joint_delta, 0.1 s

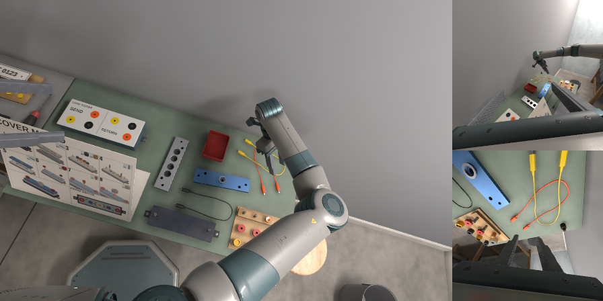R joints 59 62 -70 83 63 -112 -25, 493 -620 119, -41 -38 -83, 68 -73 0, 50. L joints 48 23 -16 142 -104 90 22, 480 21 451, 33 -85 -42, -90 -41 13, 128. Torso joints 792. Base. Camera 183 -261 983, 38 -17 -91, -2 -98 18

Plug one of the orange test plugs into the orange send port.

R518471437440500500523500 L499500500501500500500500 B500500500
